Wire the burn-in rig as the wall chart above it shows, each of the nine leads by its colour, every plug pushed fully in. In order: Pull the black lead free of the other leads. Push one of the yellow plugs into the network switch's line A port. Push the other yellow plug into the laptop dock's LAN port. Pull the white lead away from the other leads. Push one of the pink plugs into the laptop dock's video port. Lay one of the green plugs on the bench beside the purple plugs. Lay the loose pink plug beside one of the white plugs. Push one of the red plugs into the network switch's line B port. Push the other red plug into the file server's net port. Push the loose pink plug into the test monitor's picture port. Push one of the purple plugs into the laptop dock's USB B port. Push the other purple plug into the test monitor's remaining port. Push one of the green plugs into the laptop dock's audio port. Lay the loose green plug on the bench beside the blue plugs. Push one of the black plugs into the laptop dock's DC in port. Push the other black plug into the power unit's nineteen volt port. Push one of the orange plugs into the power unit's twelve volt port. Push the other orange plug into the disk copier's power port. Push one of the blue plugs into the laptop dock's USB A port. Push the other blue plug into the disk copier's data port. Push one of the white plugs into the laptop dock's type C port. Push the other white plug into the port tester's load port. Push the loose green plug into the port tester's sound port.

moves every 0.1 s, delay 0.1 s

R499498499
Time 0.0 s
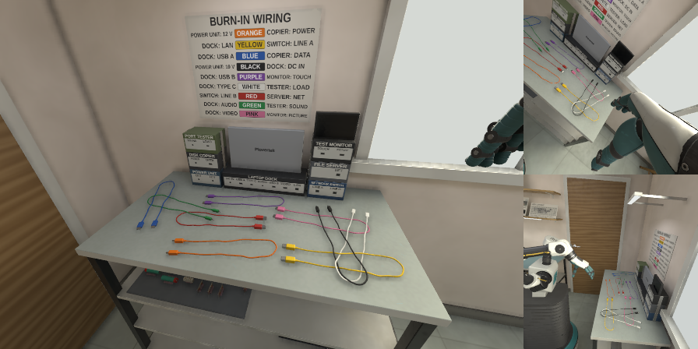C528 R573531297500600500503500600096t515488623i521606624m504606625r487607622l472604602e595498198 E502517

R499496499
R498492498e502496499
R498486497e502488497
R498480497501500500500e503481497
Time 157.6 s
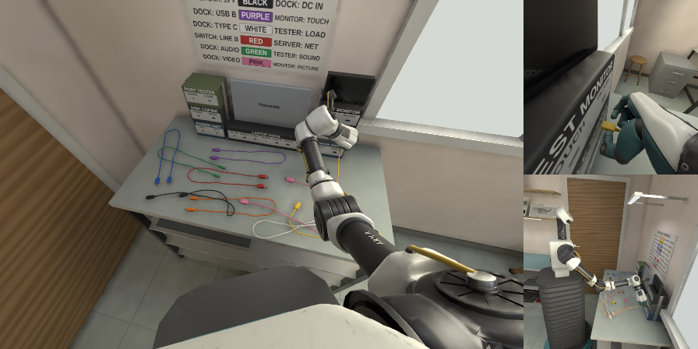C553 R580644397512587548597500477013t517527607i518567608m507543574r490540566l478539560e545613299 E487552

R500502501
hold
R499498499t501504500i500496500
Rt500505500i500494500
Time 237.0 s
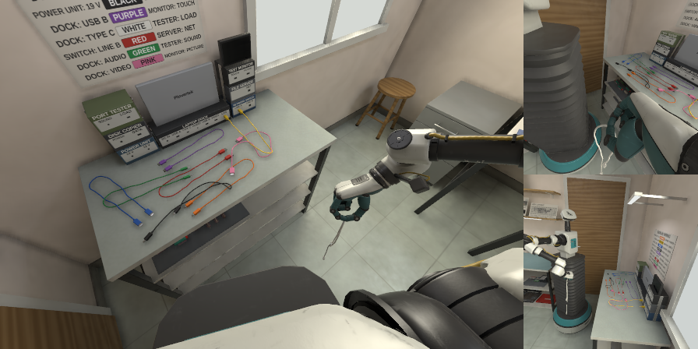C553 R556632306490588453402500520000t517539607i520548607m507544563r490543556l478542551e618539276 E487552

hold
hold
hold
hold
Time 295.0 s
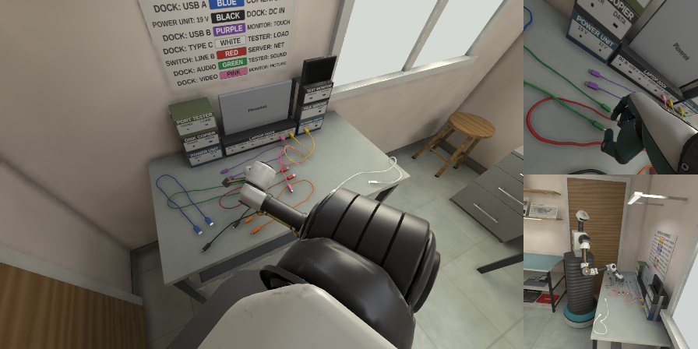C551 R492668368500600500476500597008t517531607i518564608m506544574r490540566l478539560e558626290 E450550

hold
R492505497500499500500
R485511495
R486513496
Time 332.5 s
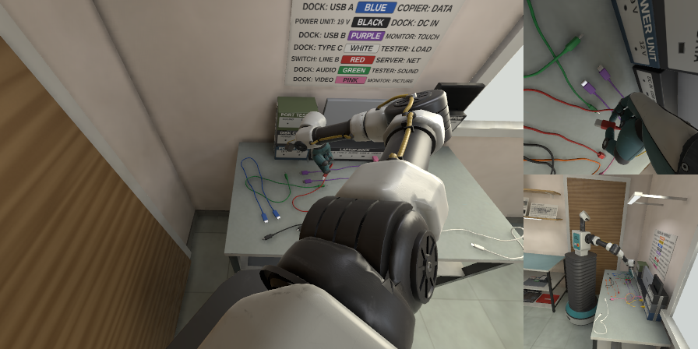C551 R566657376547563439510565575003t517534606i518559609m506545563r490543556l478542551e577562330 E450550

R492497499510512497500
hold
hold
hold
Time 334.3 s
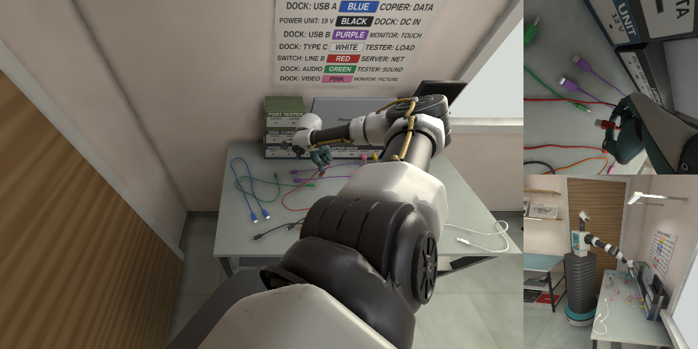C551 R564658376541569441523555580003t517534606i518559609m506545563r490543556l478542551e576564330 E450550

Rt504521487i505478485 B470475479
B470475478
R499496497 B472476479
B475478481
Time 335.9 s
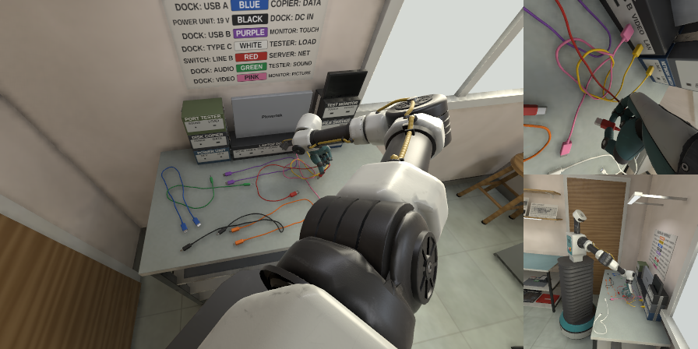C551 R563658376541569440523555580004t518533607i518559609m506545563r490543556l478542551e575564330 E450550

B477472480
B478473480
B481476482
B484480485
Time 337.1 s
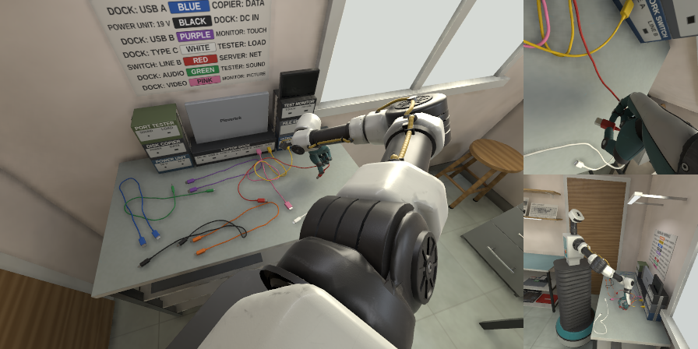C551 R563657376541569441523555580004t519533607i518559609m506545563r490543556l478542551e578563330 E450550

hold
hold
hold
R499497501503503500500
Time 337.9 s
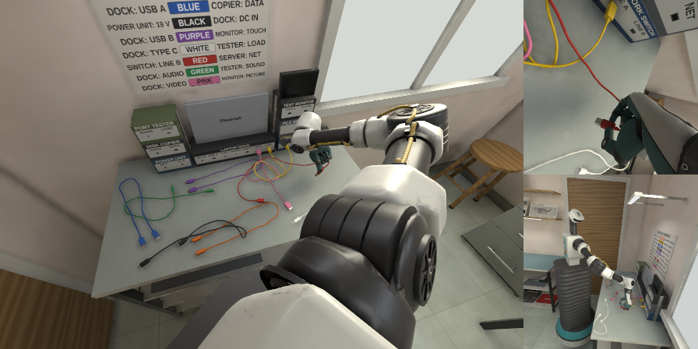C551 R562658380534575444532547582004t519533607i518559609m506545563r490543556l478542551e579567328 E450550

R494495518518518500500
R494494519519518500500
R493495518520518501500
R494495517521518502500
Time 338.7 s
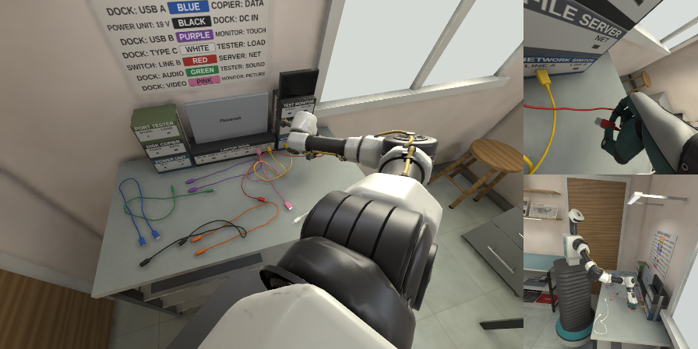C551 R556656397508598483572506569004t519533607i518559609m506545563r490543556l478542551e579581323 E450550

R494499517521516506500
R494501519521515507500
R494504520522514508500
R494509522522514508500
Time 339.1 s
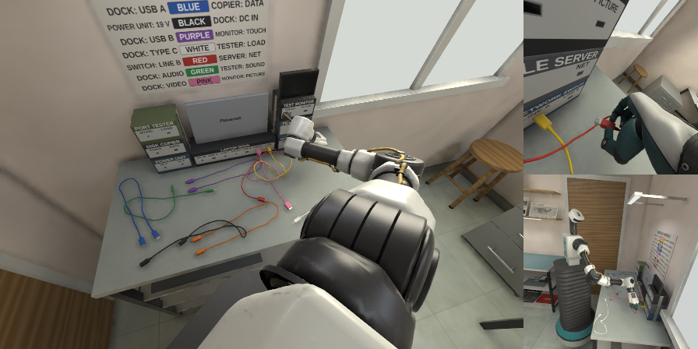C551 R554656406499600509584496553004t519533607i518559609m506545563r490543556l478542551e576591320 E450550

R493513524520513508500
R493516522518511508500
R494517519515508507500
R496514513510506505500
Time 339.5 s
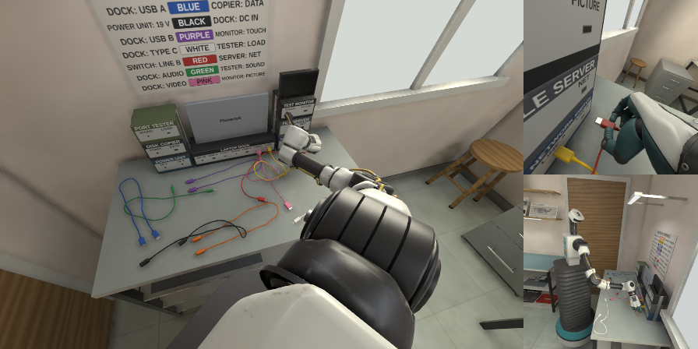C551 R551663418491591540594494533004t519533607i518558609m506545563r490543556l478542551e565606316 E450550

R496510508507504503500
R498504503
Rt501522486
hold
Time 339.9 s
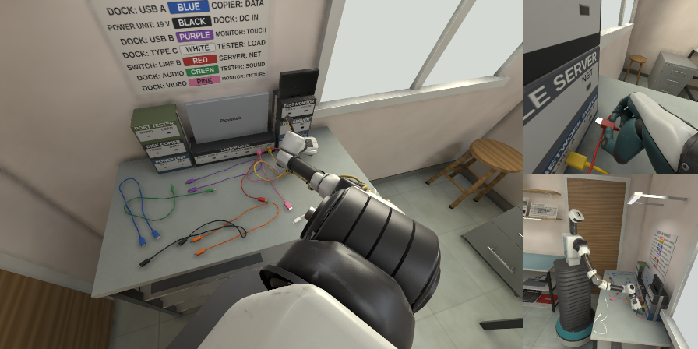C551 R550667421490587548596495528004t519533607i518558609m506545563r490543556l478542551e557611316 E450550

hold
R499499502501500500500
R499499505502499501500
R498499506
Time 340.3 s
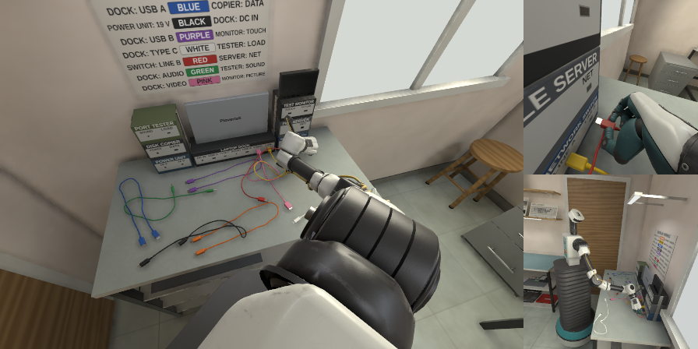C551 R550667422490587549596495528004t519533607i518559609m506545563r490543556l478542551e557611316 E450550

R498498506500500500500
R497498505
R498498504
hold
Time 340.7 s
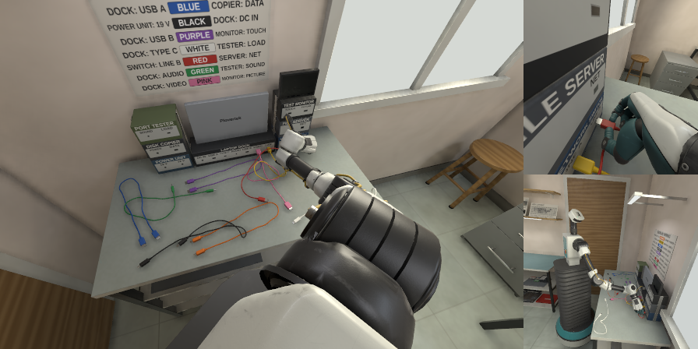C551 R549667425489587549596496528004t518534607i518559609m506545563r490543556l478542551e553612317 E450550

hold
hold
R499498498
R501498495
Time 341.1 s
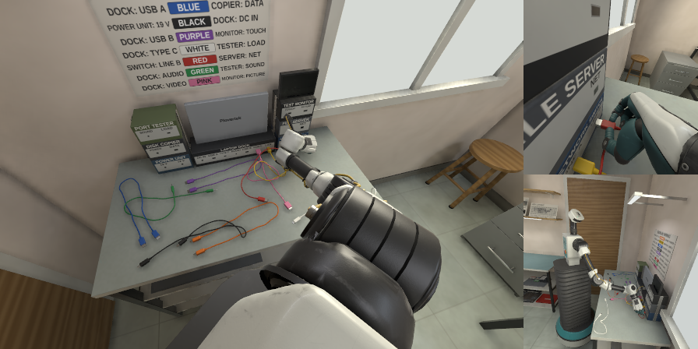C551 R549667425489586549596496528003t517534607i518559609m506545563r490543556l478542551e553612318 E450550

R502498493
R502497493
hold
hold
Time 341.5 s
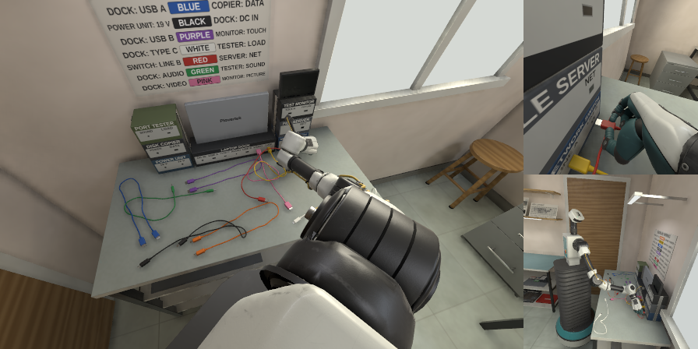C551 R550667423489586549596496529003t517534607i518559609m506545563r490543556l478542551e556611316 E450550

hold
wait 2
R499499499
hold
hold
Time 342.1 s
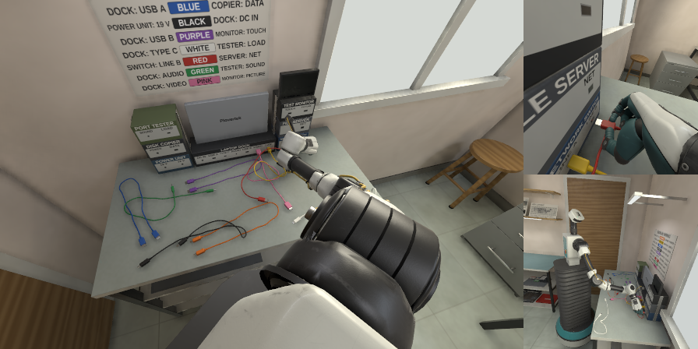C551 R550667423489586549596496529003t517534607i518559609m506545563r490543556l478542551e556611316 E450550

hold
R501499501501501500500
R501500503501503500500
R500499503
R499498503t504522486i505478484
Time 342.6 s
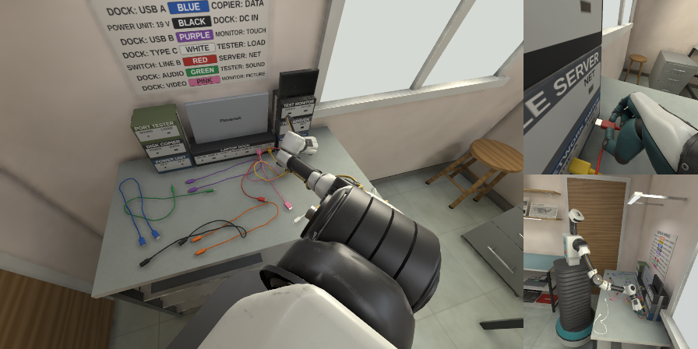C551 R550667424490586550596496526003t517534607i518559609m506545563r490543556l478542551e554612317 E450550

R499498504
R499498504
hold
hold
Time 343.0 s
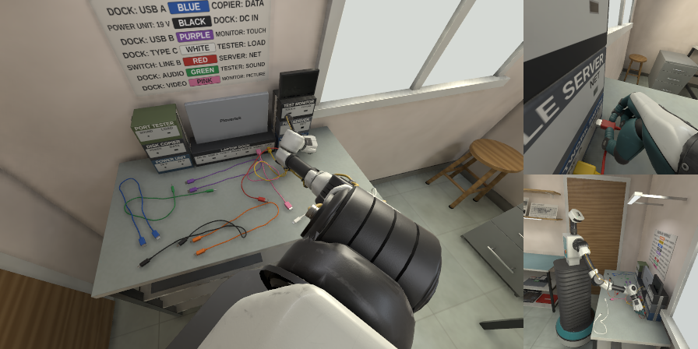C551 R550667426490586550596496526003t518534607i518559609m506545563r490543556l478542551e552612318 E450550

hold
hold
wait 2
R497498502
R496497504
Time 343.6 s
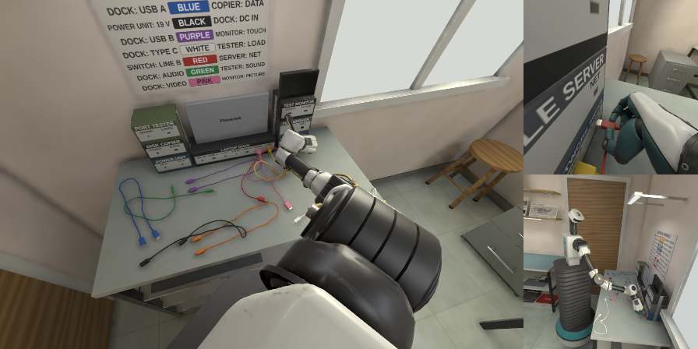C551 R550667426490586550596496526003t518534606i518558609m506545563r490543556l478542551e551612318 E450550

R494497506
R494496507
R494496508
R493496509
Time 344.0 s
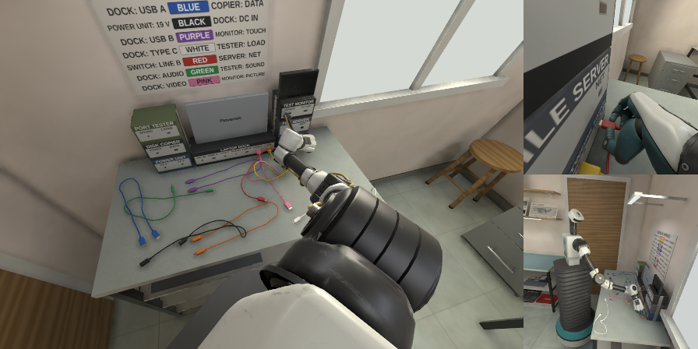C551 R549667428491586550597496526003t517534606i518558609m506545563r490543556l478542551e548612320 E450550

R492497511
R492497512
R493497510
hold
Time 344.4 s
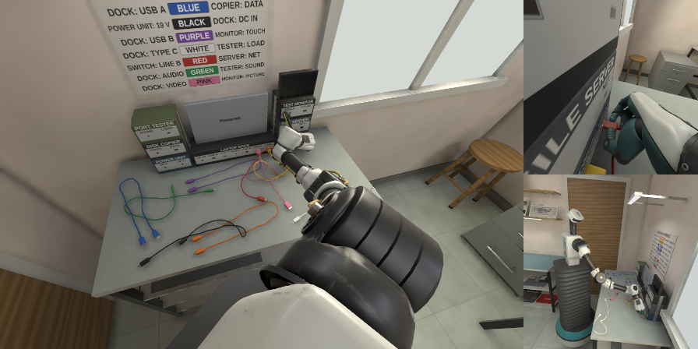C551 R548667430491586550597496525003t515534606i518559609m506545563r490543556l478542551e543612323 E450550

hold
hold
R497497501t504516491i504482488
R499498498500500500500t501506498i501493497
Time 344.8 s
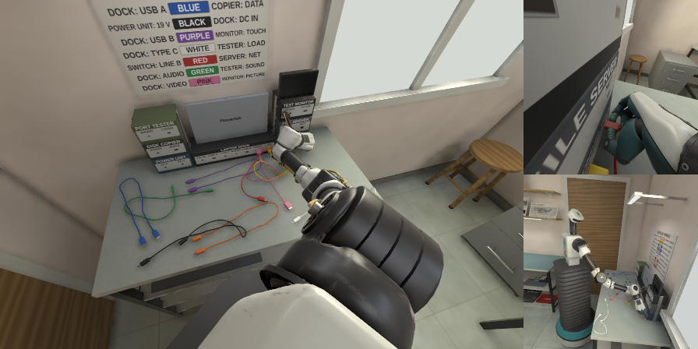C551 R548667431491586550597496525003t515534606i518559609m506545563r490543556l478542551e543611323 E450550

R500498497t500499500i500501500
Rt500496501i500503500
R500497498t500494501i500505499
R500495497t501494501i500506499m500499505r500499502l501498504
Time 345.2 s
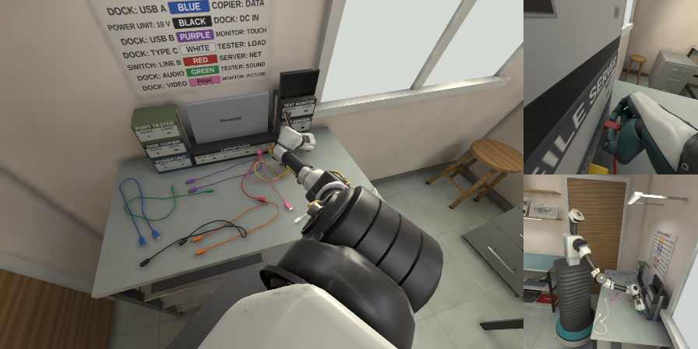C551 R549667429491586550597496525005t515533606i518561610m506545563r490543556l478542551e546612320 E450550

R500491497t502499500i500503499m500499506r500498506l500499503
R500487496i500500499m500500506r500499504l501498506
R501482494m500500506l500499503
R501480491500499500500t500499500i499501500m500499505r500500502l500500503
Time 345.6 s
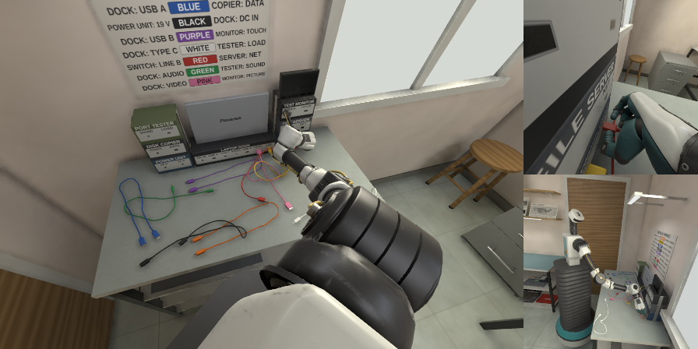C551 R549665429491586550597496525012t517528607i518566608m506544568r490541560l478540554e548611320 E450550

R502483490497495499500t500499500l500500502
R502488487493490497500i500501500r500500502l501499502
R500491482489484495500m500500501r500500502l501500502
R496491477486479494500r500500502
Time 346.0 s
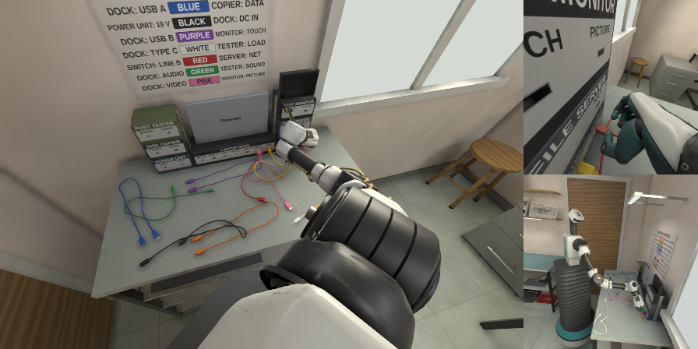C551 R549659424489589545595495532012t517528607i517566608m506543574r490541563l478539558e559607319 E450550

R493492475483477494500r500500502l500500501
R491494474481476494500
R489496474481476495500r500499501
R486498475481475495500r500499501
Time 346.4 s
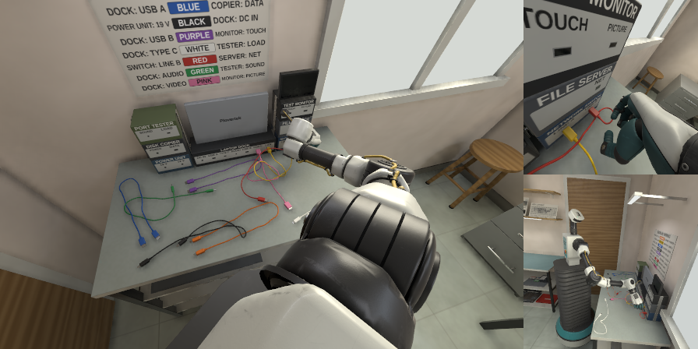C551 R547657414487597520579498561012t517528607i518566608m506543574r490541565l479539560e574594319 E450550

R484499476481475496500
R483500476482475497500
R482500477483474498500
R481500477483474499500
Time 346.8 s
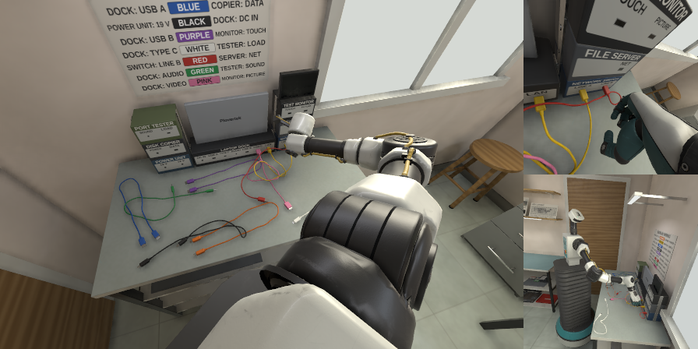C551 R541657402492599489552513584012t517528607i518566608m506543574r490540566l479539560e579580323 E450550

R481500476484473500500
R481500475485473501500
R482501475487473503500
R481500474487472505500
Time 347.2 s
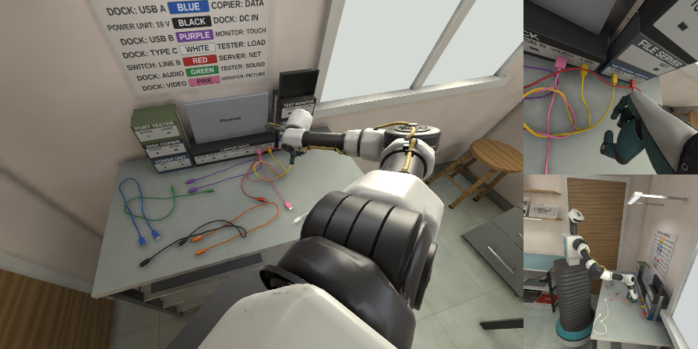C551 R534658391502594465517534592012t517528607i518566608m506543574r490540566l479539560e578577325 E450550

R482500473488472505500
R481500473489472507500
R481499472490472508500
R482498472491472509500
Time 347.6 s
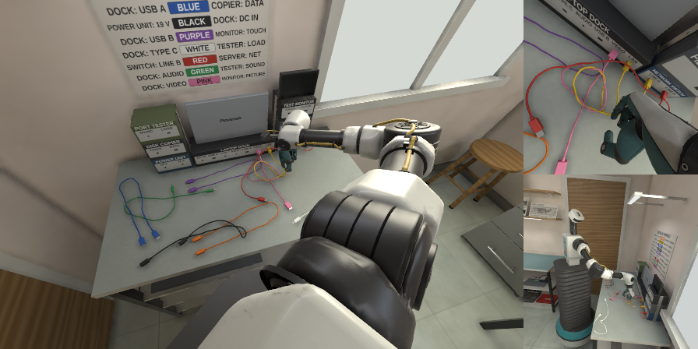C551 R526659380512587452477550584012t517528607i518566608m506543574r490540566l479539560e578575326 E450550

R483499471491472509500
R483499471492472510500
R483498471492473511500
R483498470493473512500
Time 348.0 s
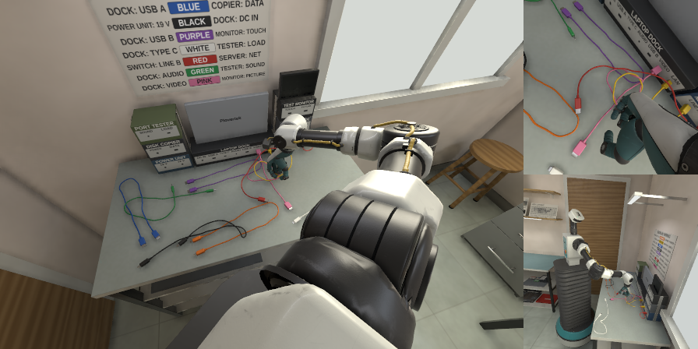C551 R519659368522583448439553559012t517528607i518566608m506543574r490540566l479539560e578577326 E450550

R483499469493473513500
R484498470493473513500
R484498470494473514500
R485499470494473514500
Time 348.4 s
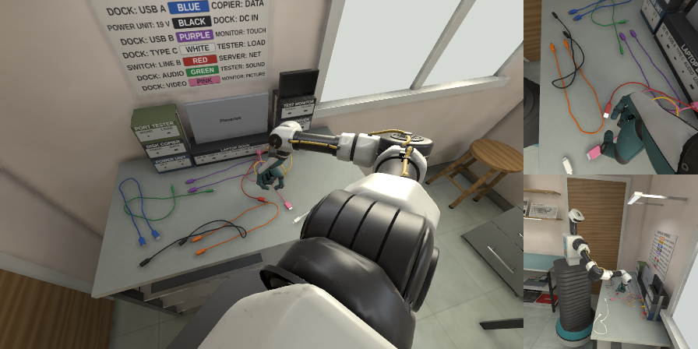C551 R512659355527582449413544524012t517528607i518566608m506543574r490540566l479539560e577583324 E450550

R485499469494473514500
R485498470495474515500
R486498470495475515500
R487499472495476515500
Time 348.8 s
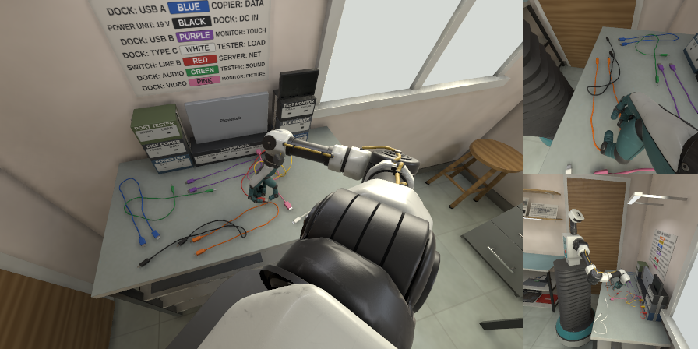C551 R506659343529584454404524485012t517528607i518566608m506543574r490540566l479539560e574592321 E450550

R488499476496479513500
R490499481496483510500
R493498487497488507500
R496498491498493505500
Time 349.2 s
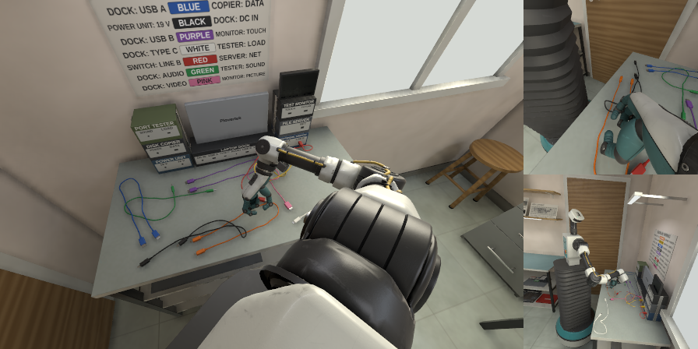C551 R501659333526587457411505455012t517528607i518566608m506543574r490540566l479539560e569602317 E450550

R498499495499497502500
R499499498500499500500
hold
R500498499500500500500
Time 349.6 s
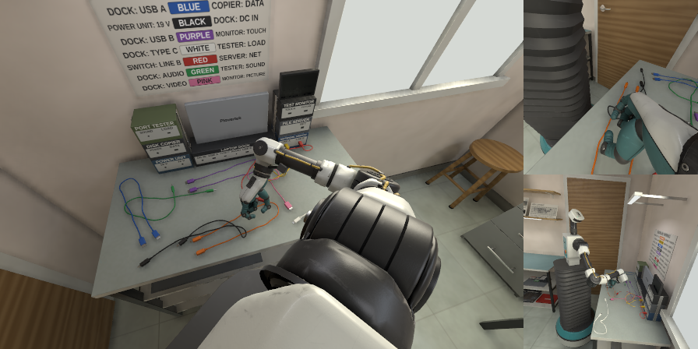C551 R500659331525587458414500448012t517528607i518566608m506543574r490540566l479539560e567604316 E450550

R500499499
hold
hold
hold
B500500504
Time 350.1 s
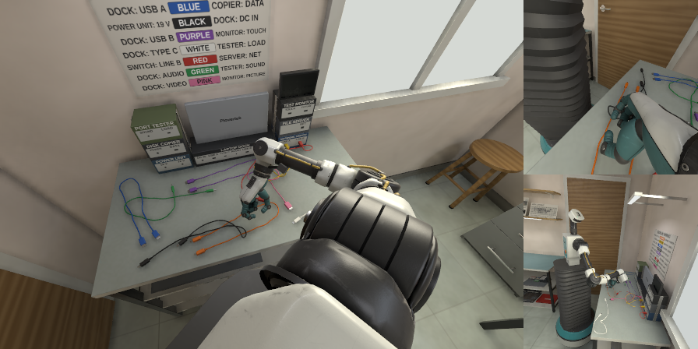C551 R500659331525587458414500448012t517528607i518566608m506543574r490540566l479539560e568604317 E450550

B500500515
B500500530
B500500545
B499500557
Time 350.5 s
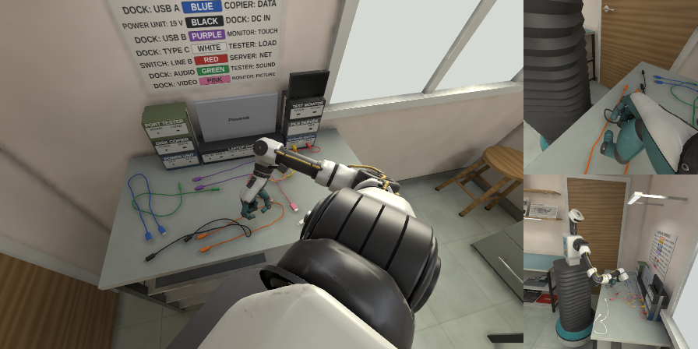C551 R500659331525587458414500449012t517528607i518566608m506543574r490540566l479539560e569604316 E450550

B499500567
B499500571
B500500571
B500500567
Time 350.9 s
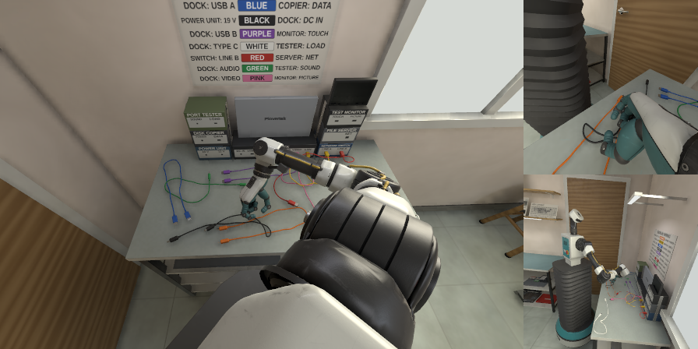C551 R500659331525587458414500448012t517528607i518566608m506543574r490540566l479539560e570604315 E450550

B500500561
B499500548
B499500534
B500500518
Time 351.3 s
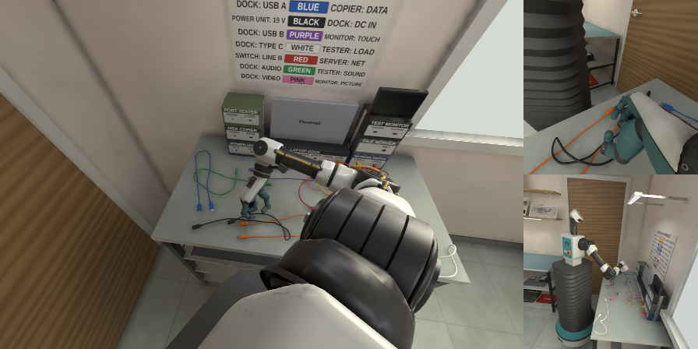C551 R501659331525587458414500448012t517528607i518566608m506543574r490540566l479539560e569604315 E450550

hold
hold
R500499500 B500500500
R506498502500499500500
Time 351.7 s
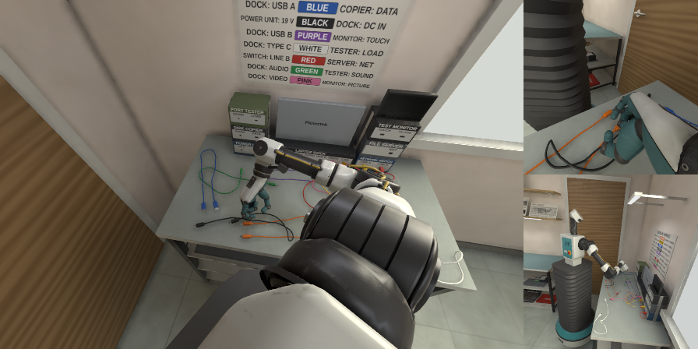C551 R500659331525587458414500448012t517528607i518566608m506543574r490540566l479539560e568604316 E450550

R513498505500497499500
R523498509499495499500
R533498512499493499500
R543497516499491499500
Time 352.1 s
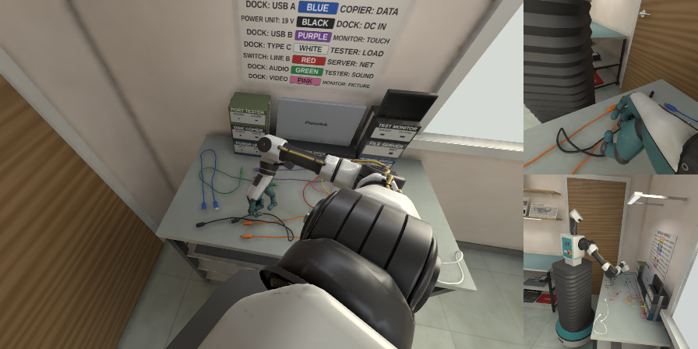C551 R508659334528586458417500444012t517528607i518566608m506543574r490540566l479539560e570600318 E450550

R549497519499490499500
R552498520499490499500
R552500519499491499500
R551504516500491499500
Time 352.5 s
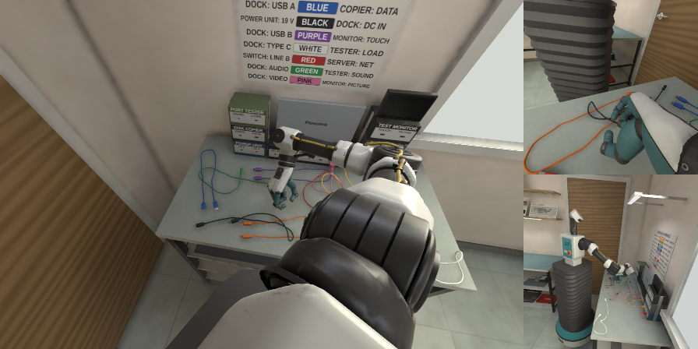C551 R529658342535586462426500433012t517528607i518566608m506543574r490540566l479539560e574589322 E450550

R548508513501491500500
R540514508501492501500
R529517503501494501500
R518516499501496500500
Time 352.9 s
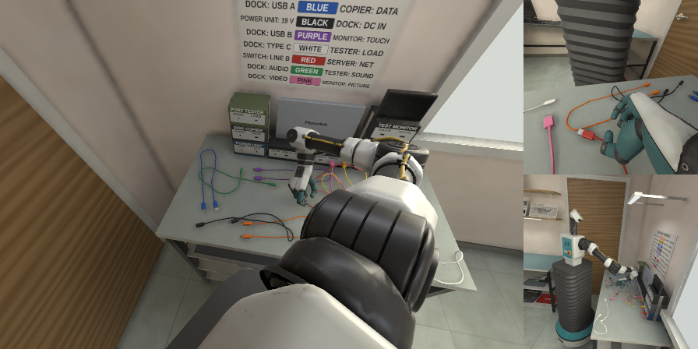C551 R548663347538586466434499425012t517528607i518566608m506543574r490540566l479539560e576586323 E450550

R511511497501498500500
hold
R501500498
hold
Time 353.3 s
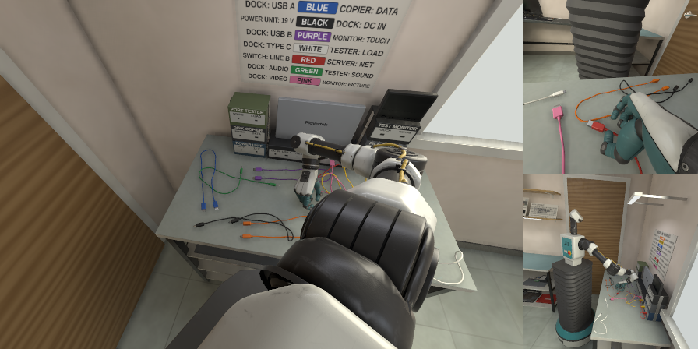C551 R552668347538587468436500423012t517528607i518566608m506543574r490540566l479539560e576589321 E450550

hold
R506505493500499500500
R512510488
R510512490
R504510495501500500500
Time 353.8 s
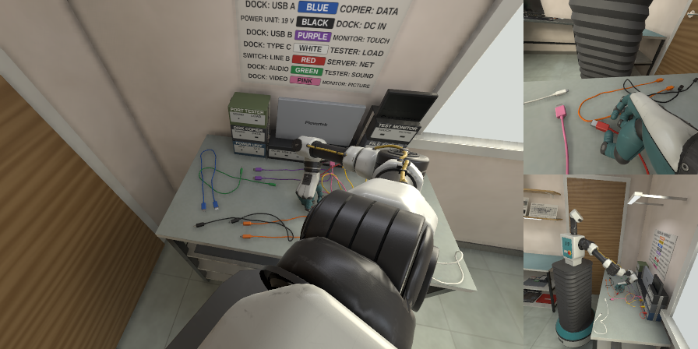C551 R555671345538587468436500423012t517528607i518566608m506543574r490540566l479539560e578589320 E450550

R500508498
R499504499
R499501499
hold
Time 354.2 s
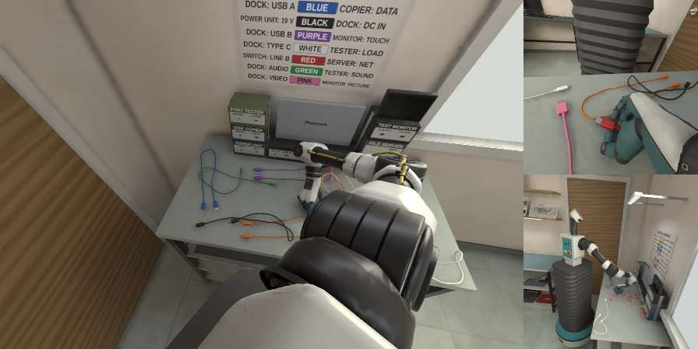C551 R556675344538587469436500423012t517528607i518566608m506543574r490540566l479539560e577592318 E450550

R499499499
Rt500505500i500495500
hold
Ri501495500
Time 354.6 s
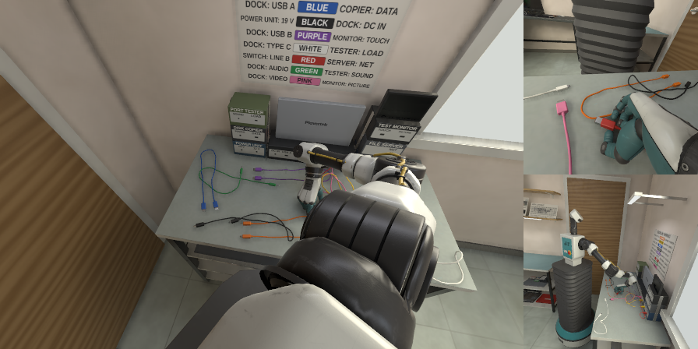C551 R556675344538587469436500423010t517529607i518565608m506543574r490540566l479539560e577593318 E450550

Ri501495500
Ri501495500
Rt501501498i500496498
R500498500t502510494i502490493m500500497r500500498l500501498
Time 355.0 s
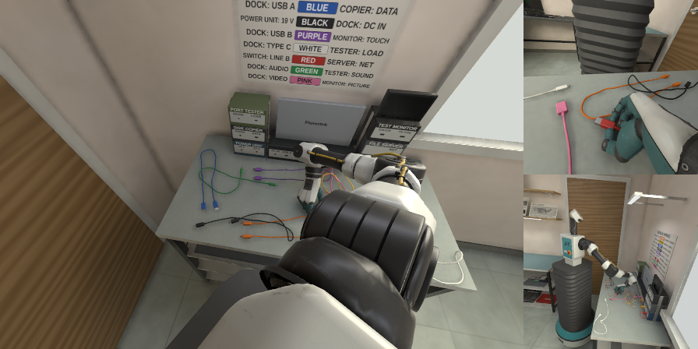C551 R556675344538587469436500423004t517532607i518560609m506543574r490540566l479539560e577593318 E450550

Rt502518489i503484488r500500497l501500497
Rt502519489i504483488m500500497r500500497l501501497
Rt502521488i503480487m500500497r500500497l501501497
Rm500500497r500500497
